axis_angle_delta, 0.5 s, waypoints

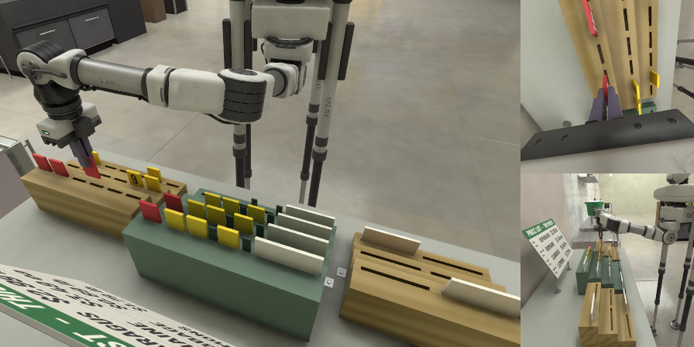R 568 -459 192, 0 -1 -100, -95 31 0, 5. Base. Camera 1110 -39 623, -77 -3 -64, -5 100 1

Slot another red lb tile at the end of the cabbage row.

position: 0.6 9.0 3.0; rotation: -0.39 0.09 0.92 0.3; gripper: 0.0
base: 0.0 0.0 0.0
